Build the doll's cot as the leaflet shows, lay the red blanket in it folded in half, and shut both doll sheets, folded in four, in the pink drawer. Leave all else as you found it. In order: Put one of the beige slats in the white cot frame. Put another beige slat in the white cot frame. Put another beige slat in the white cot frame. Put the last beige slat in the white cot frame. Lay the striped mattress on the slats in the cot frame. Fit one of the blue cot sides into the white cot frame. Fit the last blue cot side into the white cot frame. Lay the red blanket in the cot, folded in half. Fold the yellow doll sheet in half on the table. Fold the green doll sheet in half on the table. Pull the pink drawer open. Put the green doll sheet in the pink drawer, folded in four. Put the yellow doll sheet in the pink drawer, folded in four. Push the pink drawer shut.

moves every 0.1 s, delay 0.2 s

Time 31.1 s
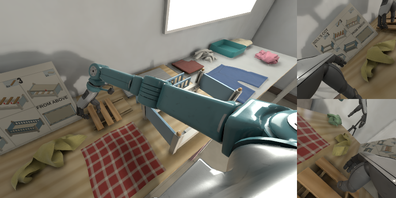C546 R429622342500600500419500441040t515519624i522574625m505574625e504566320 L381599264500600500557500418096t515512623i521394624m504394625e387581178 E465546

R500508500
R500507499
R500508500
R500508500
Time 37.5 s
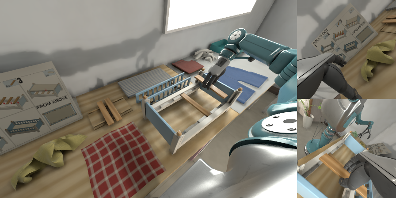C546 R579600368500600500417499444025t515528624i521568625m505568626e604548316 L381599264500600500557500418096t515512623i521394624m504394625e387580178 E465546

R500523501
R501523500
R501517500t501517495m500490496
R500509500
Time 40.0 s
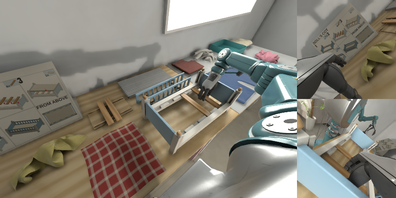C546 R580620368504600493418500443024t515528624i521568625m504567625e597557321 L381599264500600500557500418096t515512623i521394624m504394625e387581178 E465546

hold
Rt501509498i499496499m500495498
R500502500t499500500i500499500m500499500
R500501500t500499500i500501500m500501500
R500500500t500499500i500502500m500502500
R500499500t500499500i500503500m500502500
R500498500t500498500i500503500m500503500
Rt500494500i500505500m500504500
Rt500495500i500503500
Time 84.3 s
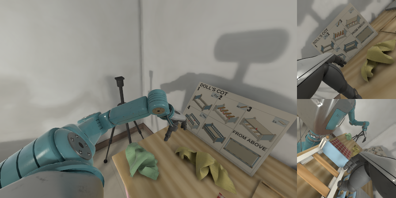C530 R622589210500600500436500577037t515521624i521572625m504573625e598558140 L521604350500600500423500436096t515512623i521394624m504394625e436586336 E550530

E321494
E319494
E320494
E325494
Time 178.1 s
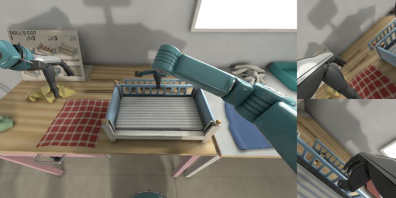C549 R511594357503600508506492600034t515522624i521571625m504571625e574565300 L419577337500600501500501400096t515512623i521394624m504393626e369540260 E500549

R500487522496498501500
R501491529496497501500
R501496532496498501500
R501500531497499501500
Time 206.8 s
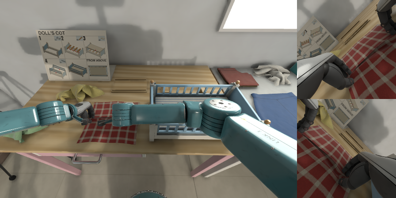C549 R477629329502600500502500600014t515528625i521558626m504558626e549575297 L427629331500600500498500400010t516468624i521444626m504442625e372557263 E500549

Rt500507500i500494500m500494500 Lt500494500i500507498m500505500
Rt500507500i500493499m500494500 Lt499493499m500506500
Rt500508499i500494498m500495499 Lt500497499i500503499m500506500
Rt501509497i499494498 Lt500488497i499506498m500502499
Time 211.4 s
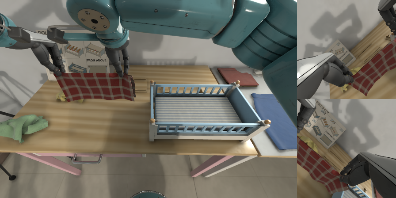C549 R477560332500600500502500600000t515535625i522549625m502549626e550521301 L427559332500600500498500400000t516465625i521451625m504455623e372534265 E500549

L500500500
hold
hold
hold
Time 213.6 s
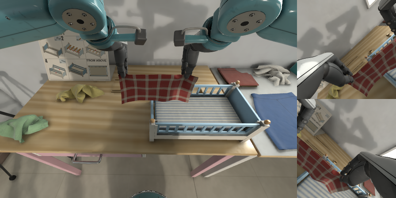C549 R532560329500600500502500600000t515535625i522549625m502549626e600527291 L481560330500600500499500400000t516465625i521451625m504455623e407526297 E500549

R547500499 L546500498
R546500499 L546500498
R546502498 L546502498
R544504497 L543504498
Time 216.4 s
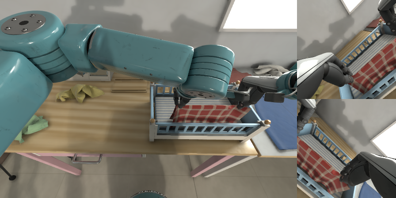C549 R577581315500600500502500600000t515535625i522549625m502549626e633541243 L526581316500600500498500400000t516465625i521451625m504455623e453528303 E500549

hold
hold
hold
R500503502 L499503502
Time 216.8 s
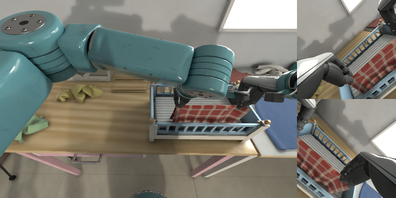C549 R577581315500600500502500600000t515535625i522549625m502549626e633541244 L526581316500600500498500400000t516465625i521451625m504455623e453528303 E500549

R500506504 L499506505
R500507505 L499508506
R500507506 L500507506
R501507506 L500507506
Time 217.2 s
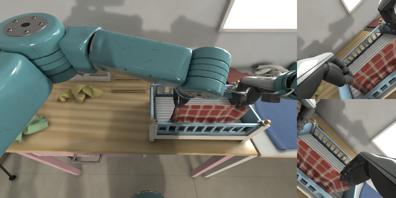C549 R577583316500600500502500600000t515535625i522549625m502549626e633541244 L526583317500600500498500400000t516465625i521451625m504455623e453529303 E500549

R501507507501500500500 L500508507501500500500
R500508509502500500500 L499508509502501500500
R500508510503500500500 L499508511503501500500
R500509511503500500500 L499509511503500500500e499512502
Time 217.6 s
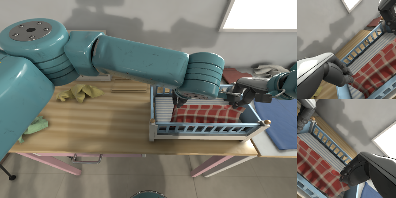C549 R577586319500600501502499600000t515535625i522549625m502549626e633542246 L526586320500600501498501400000t516465625i521451625m504455623e453531303 E500549

R501509511503500500500 L500509511503500500500e499516502
R500508511503500500500 L500509512503500500500e498516502
R500508511504500500500 L499508512504500500500e499512501
R500509511504500500500 L499509511504500500500e499512501
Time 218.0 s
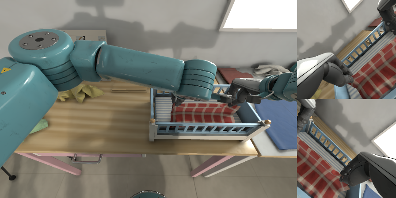C549 R577589323500600505502495600000t515535625i522549625m502549626e632543248 L526589324500600505498505400000t516464625i521451625m504455623e453535304 E500549

R501509511503500500500 L499509511503500500500e498512501
R500509511503500500500 L499509511503500500500e500513500
R500509511504500499500 L500509511503500500500e499513500
R500509510504500499500 L500510510504500500500e500513500
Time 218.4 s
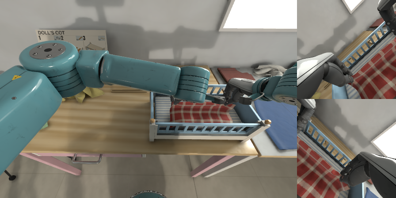C549 R577593328500600510502490600000t515535625i522549625m502549626e632545250 L526593329500600510498510400000t516464625i521451625m504455623e452540304 E500549

R501510509503500500500 L499511510504500500500e499514500
R501509510503500500500 L499510510503500500500e499514499
R500510510503500500500 L499510510503500500500e499513499
R500511510503500500500 L499511510503500500500e499513499
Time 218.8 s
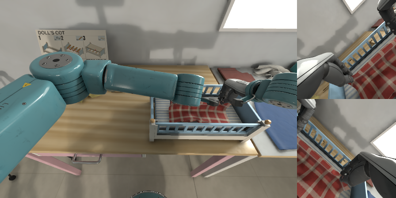C549 R577597333500599514502486599000t515535625i522549625m502549626e631546252 L526597333500599515498515401000t516464625i521451625m504455623e452546304 E500549

R501511509503500500500 L500511510503500500500e499514499
R500510508503500500500 L499511509503500500500e500512499
R500510508503500500500e498501505 L499511508503500500500e499513498
R501510508 L499510508e499513498
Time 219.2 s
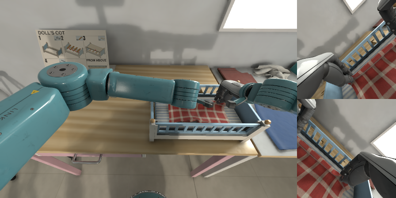C549 R577601336500598518502482598000t515535625i522549625m502549626e630548254 L526601337500598518498518402000t516464625i522451625m504455623e452551304 E500549

R501509507 L500510507e500513498
R500510506 L500509507e500512498
R500509505 L499509506e499511497
R501506503 Le499507498
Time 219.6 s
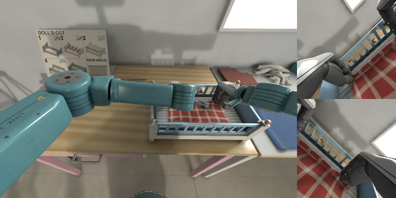C549 R577605340500598521502479598000t515535625i522549625m502549626e629549256 L526605341500598520498520402000t516464625i522451625m504455623e452556303 E500549

L499503501
hold
hold
hold
hold
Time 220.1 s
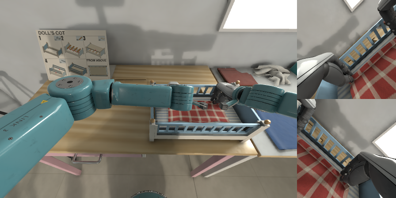C549 R577608341500598521502479598000t515536625i522549625m502546625e628550258 L526607342500598521498521402000t516464625i522451625m504455622e452559302 E500549

hold
Rt503529488i497483492m502493496 Lt503465483i497522488m501503497
Rt501514494i498499498m502503498 Lt501482492i499507496m500493501
Rt500497499i499513500m500516501 Lt499502498i500488500m500483502
Rt500490499i500517500m502519500 Lt499510500i500483501m500485502
Rt500486500i500517499m502517500 Lt499514501i499482500m500482502
Rt500490501i500510500m501509500 Lt499511501i499489500m500490501
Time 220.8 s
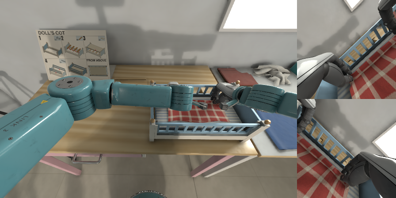C549 R577608341500598520502480598003t516538623i521555625m503555625e628550257 L526607342500598521498521402002t516462623i522445625m504445624e452559302 E500549

Ri500503500m500503500 Lt500504500i500497499m500495501
Rt500500501 Li500501500
Rt500501500
Li500501500
hold
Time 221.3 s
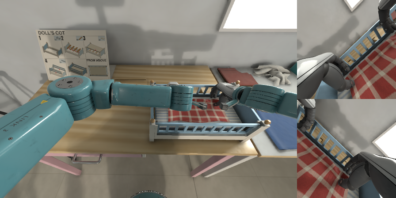C549 R577608341500598521502479598027t515525624i521568625m504568625e628550257 L526608342500598521498521402027t515474624i521432625m504432625e452559302 E500549

hold
R500488499499500500500 L500489499498500500500
R500477499497500500500 L500477498497499500500
R500472498496500500500 L500471497496499500500
R500473498495499500500 L501471497495499500500
R500473498495499500500 L500471498495500500500e501482503
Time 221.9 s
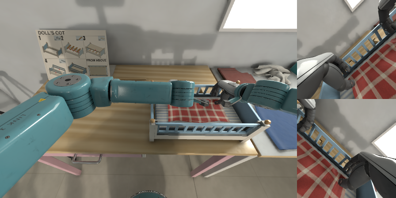C549 R577603341500598519502481598026t515526624i521568625m504568625e629548257 L526603342500598519498519402027t515474624i521433625m504433626e452557303 E500549

R500472498496500500500 L499472498496500500500e500476503
R499473497496500500500 L497472498496499500500e498472503
R499473496496499500500 L494471498495499500500e495470502
R498471496495499500500 L488470498494500500500e489466502
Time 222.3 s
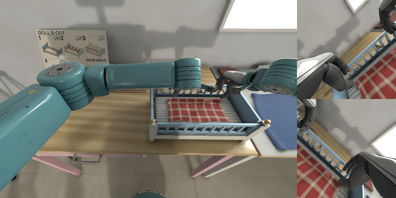C549 R577593340500599513501487599026t515526624i521568625m504568625e629545257 L526592341500599513499513401027t515474624i521433625m504433626e452550304 E500549

R496469495494500500500 L482468498494500500500e482464501
R492473494493500500500 L474472497494500500500e477474501
R489477494494500500500 L468478498495500500500e469484500
R489484495 L460487498
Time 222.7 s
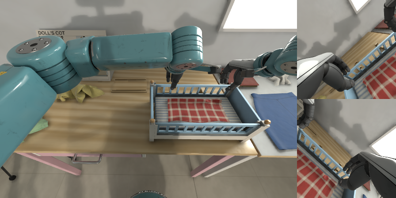C549 R576579338500600506500494600026t515526624i521568625m504568625e628541259 L521578339500600505500505400027t515474624i521433625m504433626e448536305 E500549

R489491496 L453493498
R488496497 L449497498
R487497498 L449498499
R486497497 L449499498
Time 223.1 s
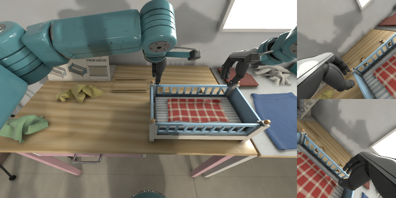C549 R572573335500600500500500600026t515526624i521568625m504568625e626538263 L508572338500600500499500400027t515474624i521433625m504433626e432532305 E500549

R485498496 L449499498e451501484
R485498496 L448499498e454501481
R485498497 L449498499e455502478
R485498497 L449498499e458502475
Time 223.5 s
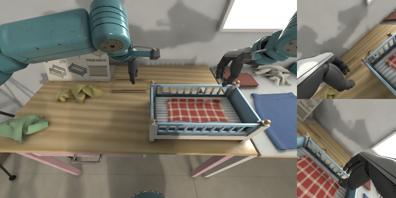C549 R566571334500600500500500600026t515526624i521568625m504568625e624537267 L483571338500600501499501400027t515474624i521433625m504433626e411534300 E500549

R485499497 L449498498e458508472
R485499497 L449498498
R485499497 L449499498
R485498497e493494509 L449499498
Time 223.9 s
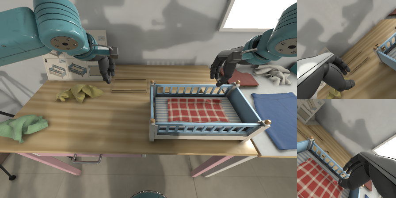C549 R559570332500600500500500600026t515526624i521568625m504568625e622536271 L461570337500600500500500400027t515474624i521433625m504433626e392535289 E500549

R486498497 L452499498
R492499497 L469499499
L489500500
hold
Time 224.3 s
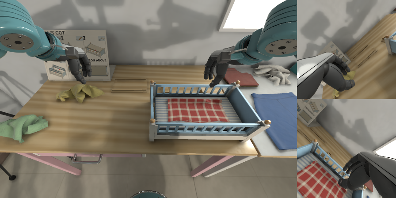C549 R554570331500600500500500600026t515526624i521568625m504568625e619534275 L442570336500600500500500400027t515474624i521433625m504433626e378538275 E500549

hold
R499500500
B500502500
B500509500
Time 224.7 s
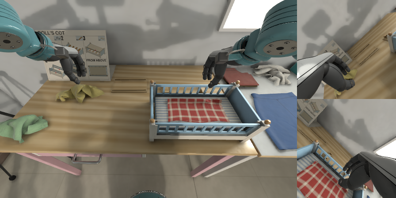C549 R552570331500600500500500600026t515526624i521568625m504568625e618534275 L437570336500600500500500400027t515474624i521433625m504433626e376538273 E500549

B500520500
R498499500 B500531500
B500541501
B500549501
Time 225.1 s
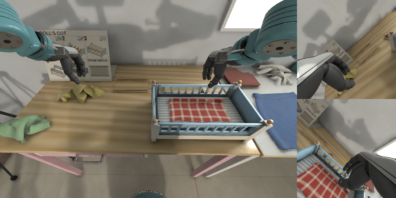C549 R552570331499600500500500600026t515526624i521568625m504568625e617534275 L437569336499600500500500400027t515474624i521433625m504433626e376538273 E500549

B500555500
B500560500
B500563501
B500565501
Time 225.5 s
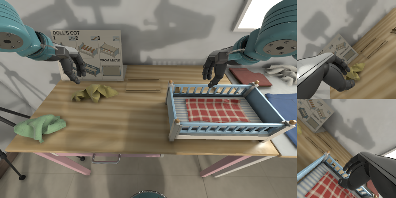C549 R552570331500600500500500600026t515526624i521568625m504568625e618534275 L437570336500600500500500400027t515474624i521433625m504433626e376538273 E500549

B500565500
B500563500
B500560501
B500555501
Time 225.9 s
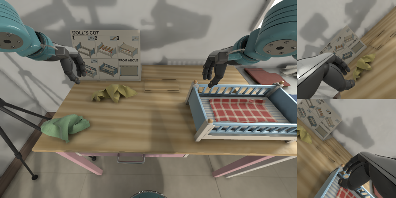C549 R552570331500600500500500600026t515526624i521568625m504568625e615534275 L437570336500600500500500400027t515474624i521433625m504433626e373538273 E500549

B500548500
B500540500
B500531500
B500521500
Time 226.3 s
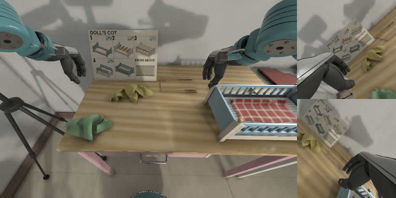C549 R552569331500600500500500600026t515526624i521568625m504568625e619534275 L437570336500600500500500400027t515474624i521433625m504433626e377538273 E500549

B500510500
hold
hold
hold
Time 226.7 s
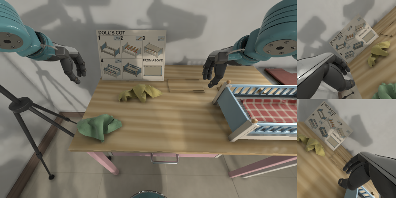C549 R552569331500600500500500600026t515526624i521568625m504568625e619534275 L437570336500600500500500400027t515474624i521433625m504433626e377538273 E500549

hold
hold
hold
R499501501t500499500i500501500m500501500 L502501501500501500500i500499500m500499500
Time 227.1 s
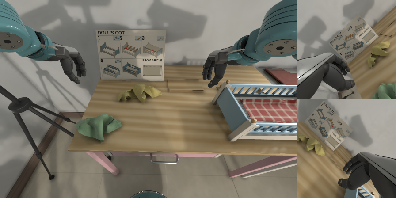C549 R552570331500600500500500600026t515526624i521568625m504568625e618534275 L437570336500600500500500400027t515474624i521433625m504433626e376538273 E500549

R494507507500498500500t500494500i500506500m500506500 L508506504501507500500t500506500i500494500m500494500
R489514514500495500500 L516513507501513501500t500512500i500488500m500488500
R486518518500494500500 L521516509501516501500t500511500
R485518518500494500500 L522516509501517501500
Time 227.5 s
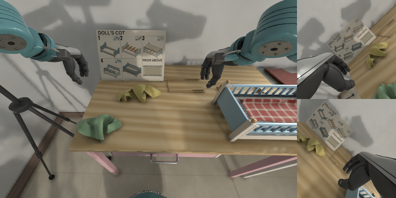C549 R551571332500600500499500600029t515525624i521569625m504569625e618535276 L439570337500600501496501400029t515475624i521431625m504431626e377539274 E500549

R485518517500494500500 L521515509502517501500
R486517517501494500500 L521516509502517501500
R486517517501494500500 L521516509502517501500
R485518517500494500500 L521516509501517501500
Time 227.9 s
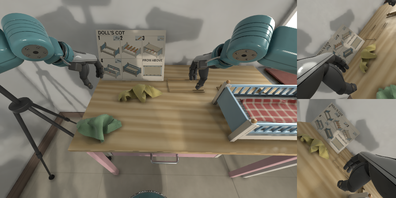C549 R545579340500600500489500599038t515521624i521573625m504574625e613538282 L449578341498600503469502405050t515486624i521421625m504421626e380542278 E500549

R485518517500494500500 L521515509501516501500
R486518517500494501500 L520516509501516501500
R486517517501495501500 L521516509502517501500
R486517517501495500500 L521516509502517501500e512505511
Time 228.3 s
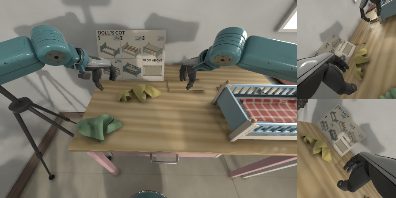C549 R538587348500600499480501598038t515521624i521573625m504574625e608542287 L458585345497600505447502416050t515486624i521420625m504421626e384546283 E500549

R485517517501494500500e486505510 L521515509502517501500
R486518517500494500500 L520515509502516501500
R486518517500494500500 L521516509501516501500
R486518517500494500500 L521516509501517501500
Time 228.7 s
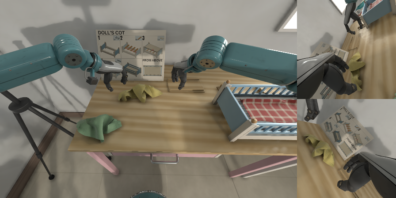C549 R532594355500600500472500596038t515521624i521573625m504574625e602545291 L466591349497600508427503432050t515486624i521420625m504421626e390548287 E500549

R486517518501494500500 L521516509501517501500
R485518517501494501500 L520515509502517501500
R485517517501494501500 L521515509502517501500
R486517517500494500500 L521515509501516501500
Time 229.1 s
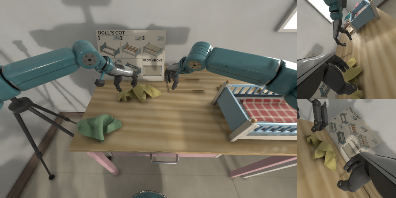C549 R526601363500600500464500593038t515521624i521573625m504574625e595549295 L475598353497599510413502451050t515486624i521420625m504421626e397552293 E500549

R486517517500495500500 L521516509501516501500
R486518517500495500500 L520516509502517501500
R485518517501494500500 L520515509502517501500
R486516516501494500500 L519514509501515501500
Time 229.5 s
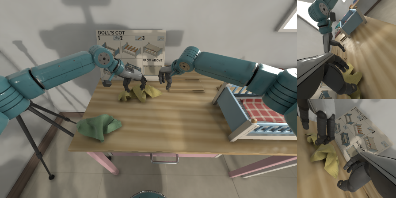C549 R521608369500600499457501590038t515521624i521573625m504574625e586553299 L483604356498599512404502471050t515486624i521420625m504421626e408556298 E500549

R492510510 L512510505501510501500
R497503504 L505503502
L500500500
R500500500
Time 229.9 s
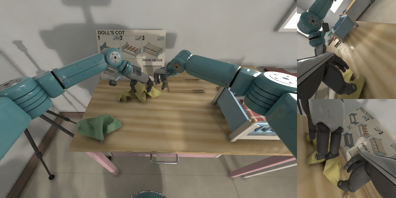C549 R516614375500600499451501587038t515521624i521573625m504574625e577556301 L491610359500599513400501492050t515486624i521420625m504421626e419559301 E500549

hold
R500504501t500501500i500499500m500499500 L500505500
R499510502t500508499i500496500m500498500 L500512501
R498515502t500503500i500499500 L501519501e504506499
